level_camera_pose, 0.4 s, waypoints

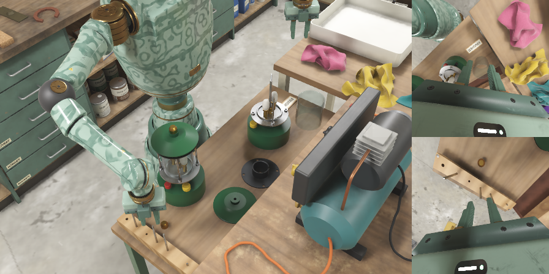R -225 1055 700, 1 100 1, 100 -1 8, 29. L 277 902 1360, 0 100 0, 100 0 1, 35. Base. Camera 1209, -5 72 69, 100 6 0
R444764425501600501600499508029 L569725590500600500600500501035 B500500500

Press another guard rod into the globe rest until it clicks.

R444765425501600500600499508029
